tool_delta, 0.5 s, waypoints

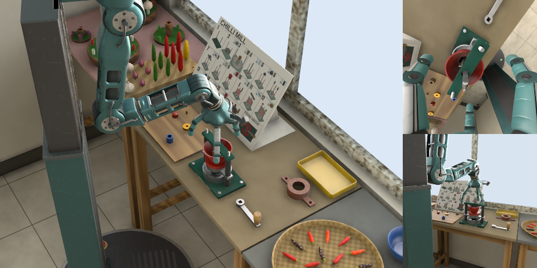R 44 1425 1501, -4 100 -4, -85 -5 -53, 148, tips 0 -84 153, 72 42 152, -73 42 152. Base. Camera 1590, 0 68 73, 100 0 0

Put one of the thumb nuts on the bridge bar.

R492494481502501466500t500500500i501500500m499500500
